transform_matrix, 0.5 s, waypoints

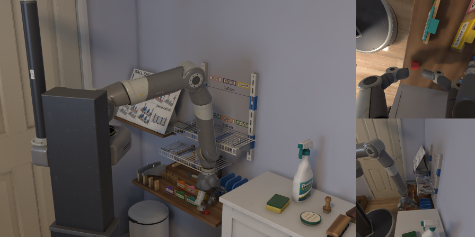R 417 -353 42, 1 0 -100, 94 -35 0, 28, tips 0 -27 158, 30 125 157, 0 25 160, -30 124 157. Base. Camera -1366 -697 1131, 91 25 -34, 26 -97 0
matrix: 0.351 0.936 0.006 0.417 0.936 -0.351 0.002 -0.353 0.004 0.004 -1.000 0.042; gripper: 0.028; thumb: 0.000 -0.027 0.158; index: 0.030 0.125 0.157; middle: 0.000 0.025 0.160; ring: -0.030 0.124 0.157
base: 0.000 0.000 0.000

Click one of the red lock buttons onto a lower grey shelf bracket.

matrix: 0.351 0.936 -0.002 0.416 0.936 -0.351 -0.001 -0.351 -0.001 -0.002 -1.000 0.014; ring: -0.030 0.125 0.157
